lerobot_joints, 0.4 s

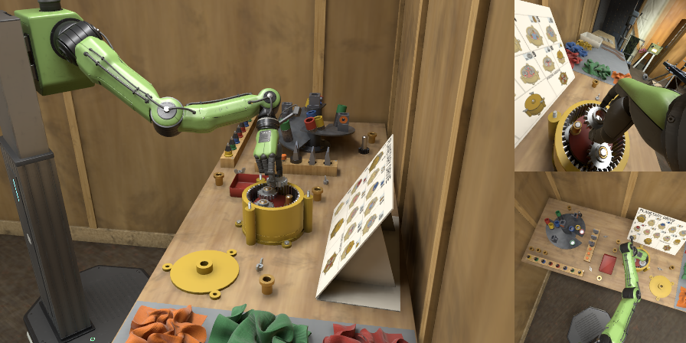R joints 27 50 62 -108 117, 391 -668 161, 7 -22 -97, -81 -58 8, 32, tips 15 15 124, 15 78 125, 7 45 63, -10 43 56. Torso joints 739. Base. Camera -370 -1638 782, 52 73 -44, 81 -59 -2
{"j1.pos": 27.3, "j2.pos": 49.9, "j3.pos": 62.1, "j4.pos": -108.1, "j5.pos": 116.6, "grip.pos": 33, "thumb_x.pos": 14.9, "thumb_y.pos": 14.5, "thumb_z.pos": 124.1, "index_x.pos": 14.6, "index_y.pos": 77.6, "index_z.pos": 125.1, "middle_x.pos": 6.5, "middle_y.pos": 44.7, "middle_z.pos": 62.8, "ring_x.pos": -10.4, "ring_y.pos": 43.4, "ring_z.pos": 55.8, "t1.pos": 739.4, "forward.pos": 0.0, "left.pos": 0.0, "turn_left.pos": 0.0}

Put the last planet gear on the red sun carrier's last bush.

{"j1.pos": 31.9, "j2.pos": 48.3, "j3.pos": 50.8, "j4.pos": -95.7, "j5.pos": 114.7, "grip.pos": 17, "thumb_x.pos": 16.5, "thumb_y.pos": 39.4, "thumb_z.pos": 119.1, "index_x.pos": 17.3, "index_y.pos": 53.1, "index_z.pos": 119.3, "middle_x.pos": 6.5, "middle_y.pos": 44.8, "middle_z.pos": 62.7, "ring_x.pos": -10.4, "ring_y.pos": 43.1, "ring_z.pos": 56.1, "t1.pos": 739.5, "forward.pos": 0.1, "left.pos": 0.0, "turn_left.pos": 0.0}
